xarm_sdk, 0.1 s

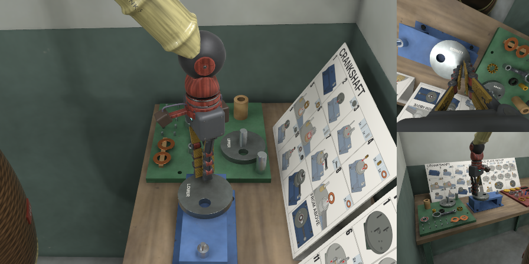R 598 -117 114, -1 -1 -100, -7 100 -1, 5. Camera 418 -713 743, 21 74 -64, 95 -31 -4
arm.set_servo_cartesian([598.1, -117.3, 113.9, -179.5, -0.5, -175.8])
arm.set_gripper_position(34)

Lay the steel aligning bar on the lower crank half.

arm.set_servo_cartesian([598.3, -117.0, 113.3, -179.5, -0.4, -175.8])
arm.set_gripper_position(137)
